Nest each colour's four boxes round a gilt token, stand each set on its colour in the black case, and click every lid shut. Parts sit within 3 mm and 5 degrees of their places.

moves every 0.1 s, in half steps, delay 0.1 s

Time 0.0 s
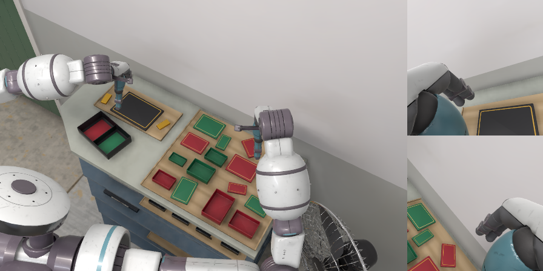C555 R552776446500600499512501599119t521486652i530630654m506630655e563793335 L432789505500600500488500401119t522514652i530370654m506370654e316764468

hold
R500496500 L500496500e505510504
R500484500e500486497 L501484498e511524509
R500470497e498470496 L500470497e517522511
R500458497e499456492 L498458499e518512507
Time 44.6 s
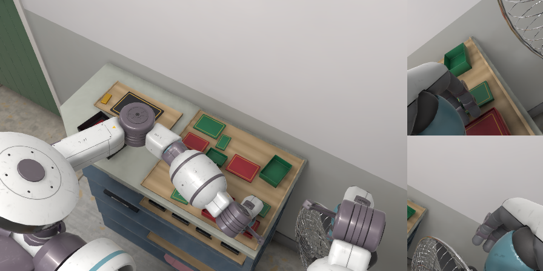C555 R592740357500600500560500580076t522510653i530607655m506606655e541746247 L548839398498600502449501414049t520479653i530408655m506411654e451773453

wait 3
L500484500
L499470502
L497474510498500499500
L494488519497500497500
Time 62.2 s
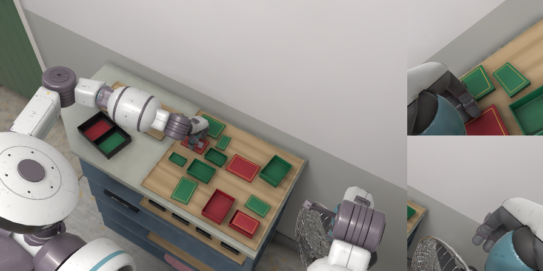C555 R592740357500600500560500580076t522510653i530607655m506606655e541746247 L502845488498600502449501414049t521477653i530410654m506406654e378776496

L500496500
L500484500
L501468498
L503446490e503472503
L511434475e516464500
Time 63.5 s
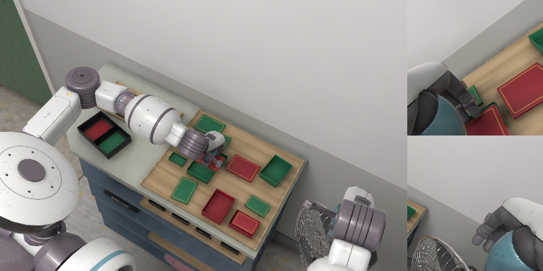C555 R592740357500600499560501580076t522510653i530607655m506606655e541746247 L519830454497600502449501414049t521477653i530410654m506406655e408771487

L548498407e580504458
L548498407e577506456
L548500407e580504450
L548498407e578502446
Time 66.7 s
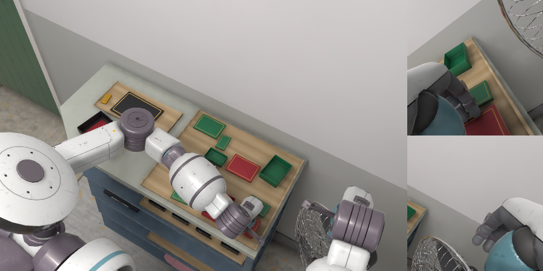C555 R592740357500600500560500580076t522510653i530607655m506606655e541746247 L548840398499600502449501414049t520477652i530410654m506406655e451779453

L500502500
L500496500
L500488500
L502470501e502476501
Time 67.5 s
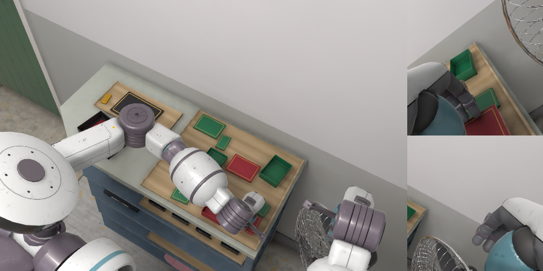C555 R592740357500600500560500580076t522510653i530607655m506606655e541746247 L548829398498600502449501414049t520477653i530410654m506406655e451773453

hold
hold
hold
L495500503502508501500
L489500507502516501500
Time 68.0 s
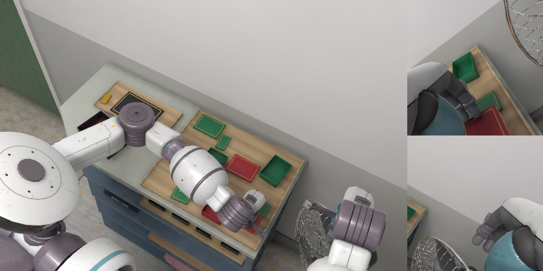C555 R593740357500600500560500580076t522510653i530607655m506606655e541746247 L548828399498600502448501414049t520477653i530410654m506406655e451773454

L484498510500526500500e474488533
L481498513497532500500e464488543
L480498514497536500500e458492546
L480500514500538500500e455494546
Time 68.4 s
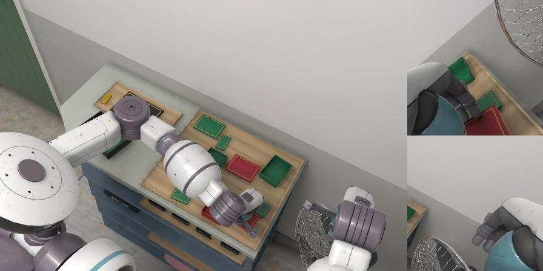C555 R592740357500600500560500580076t522510653i530607655m506606655e541747247 L545828401498600503432501427049t521477653i530410654m506406655e444770462

L479502516500538500500e454496545
L480498514497538500500e454494542
L480498514497538500500
L479500516499536502500
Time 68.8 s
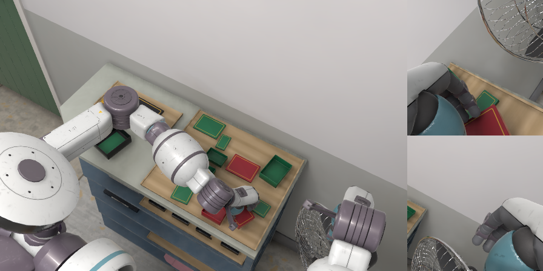C555 R593740357500600500560500580076t522510653i530607655m506606655e541747247 L540828404499600503413501450049t521477653i530410654m506406655e434769472

L479500516499536502500
L478500513498538499500
L479500516498538499500e450496534
L479500516499538502500e454492529
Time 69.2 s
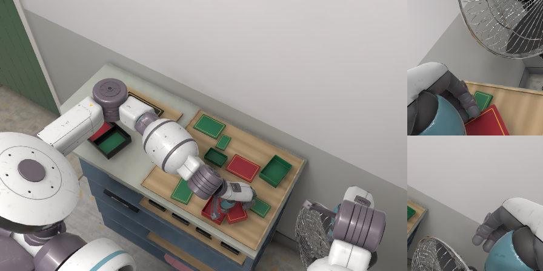C555 R593740357500600500560500580076t522510653i530607655m506606655e541747247 L536828407500600504403501477049t521477653i530410654m506406655e423769479

L479498516499536502500e457494526
L478498513497536500500e458496525
L480500514497538500500
L479498516499538502500
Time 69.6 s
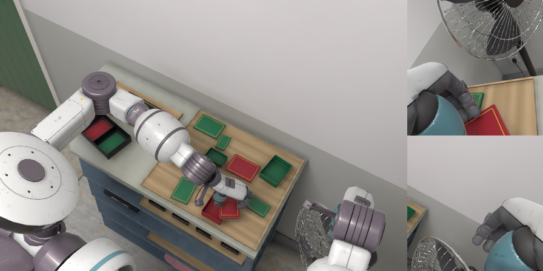C555 R592740357500600500560500580076t522510653i530607655m506606655e541747247 L531828410501600503400501505049t521477653i530410654m506406655e414768485

L480498514499538502500
L480498514499536502500
L480500514500536500500e470496514
L483498514498534499500e475496510
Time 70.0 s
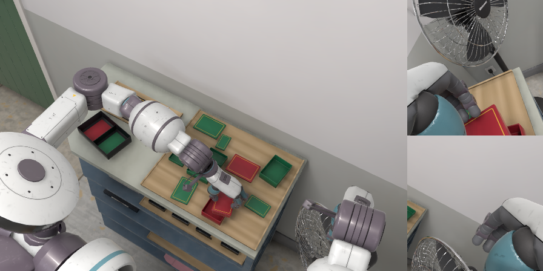C555 R592740357500600500560500580076t522510653i530607655m506606655e541747247 L526828413502600503406500533049t521477653i530410654m506406655e407767488

L487498510497526500500e484498507
L491500508499516502500
L495500503499508502500
hold
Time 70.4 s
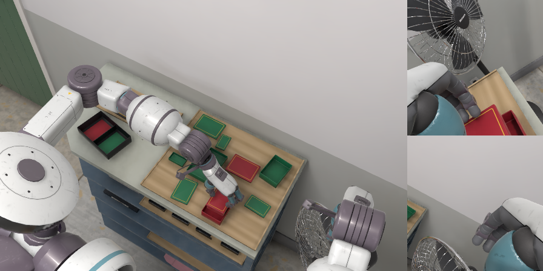C555 R592740357500600500560500580076t522510653i530607655m506606655e541746247 L524827415503600502413501549049t521477653i530410654m506406655e404768489

hold
hold
L492512494502504501500
L488524487502506501500
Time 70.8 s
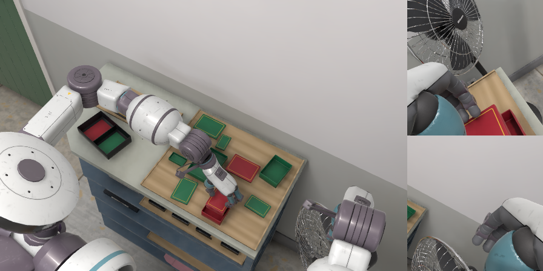C555 R592740357500600500560500580076t522510653i530607655m506606655e541746247 L524828415502600502413501549049t521477653i530410654m506406655e404768489

L491534489
L497536497
L500530500
L500520500
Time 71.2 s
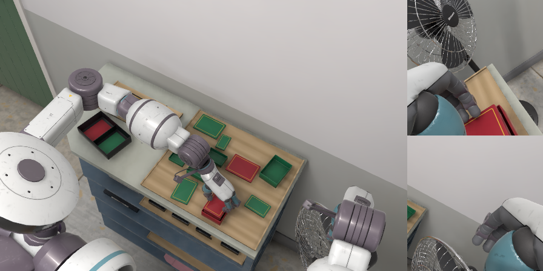C555 R592740357500600500560500580076t522510653i530607655m506606655e541746247 L522835413502600502414500551049t521477653i530410654m506406655e404773489

L500510500
hold
hold
L498500499
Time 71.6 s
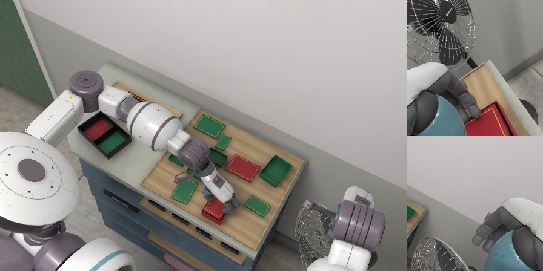C555 R592740357500600500560500580076t522510653i530607655m506606655e541746247 L522837414502600502414500551049t521477653i530410654m506406655e404773489

hold
L500500500
hold
L500500500501502498500
L502500501
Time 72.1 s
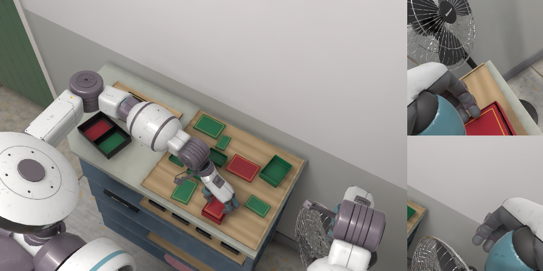C555 R592740357500600500560500580076t522510653i530607655m506606655e541746247 L522837414502600503414501552049t521477653i530410654m506406655e404774489

hold
hold
hold
Lt498512500i500494500m500501500
Lt498513500m500501500
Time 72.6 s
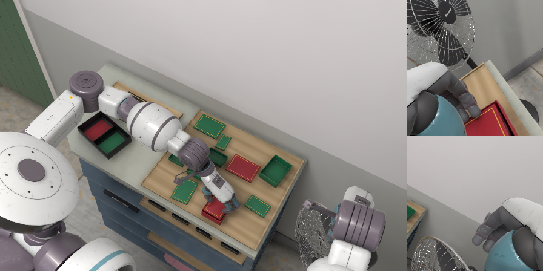C555 R592740357500600500560500580076t522510653i530607655m506606655e541746247 L522837414502600503415501552049t520478653i530410654m506406655e404774489

Lt498513499m500499500
Lt500504500i500495500m500499500
Lt501497500i500497500
Lt501496501i500499501
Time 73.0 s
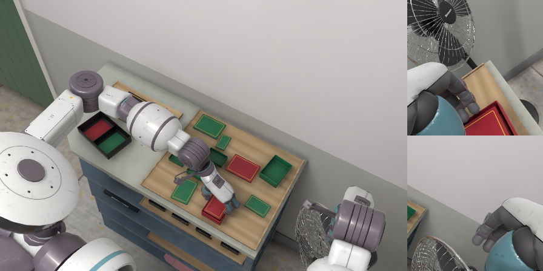C555 R592740357500600500560500580076t522510653i530607655m506606655e541746247 L522837414502600503415501552064t519488652i530402654m506406655e404774489

Lt500496501
hold
Lt500499500
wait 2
L503482503500496500500t502501500i500497500m500493500e502484501
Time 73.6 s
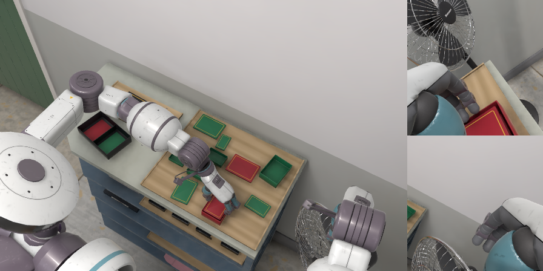C555 R592740357500600500560500580076t522510653i530607655m506606655e541746247 L522837414502600503415501552060t519484653i530402655m506406655e404774489

L506468508500492500500t502504500i500493500m500489500e500474503
L511470518500482500500t501506500i500492500m500489500
L516484527500472500500
L521496534500466500500t500503500
